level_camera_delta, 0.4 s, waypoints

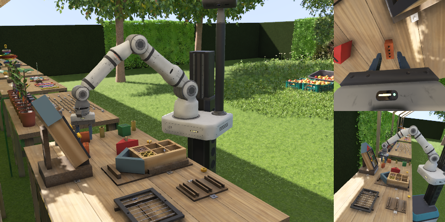R -416 499 1454, 0 100 1, -98 0 -21, 45. Base. Camera 594, -1 25 97, 100 2 0

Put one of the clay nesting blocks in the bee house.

R499527500500499500500 B500500500
